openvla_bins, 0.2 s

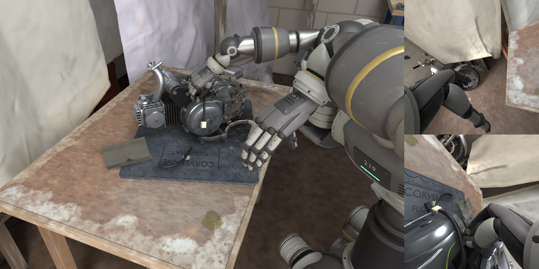R -17 -132 1116, -21 59 78, -80 35 -48, 11, tips 13 23 104, 12 55 105, 5 36 62, -8 34 55, -18 34 49. L 117 29 551, 0 81 59, 92 -24 33, 81, tips 13 10 103, 18 -89 104, 3 -90 105, -11 -90 102, -24 -88 86. Camera 739, 0 -81 -59

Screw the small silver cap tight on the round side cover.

128 128 128 128 128 128 22 128 132 128 129 125 128 128 128 128 128 128 128 128 127 129 128 128 128 128 128 128 255 128 128 128 128 128 128 128 128 128 128 128 128 128 128 128
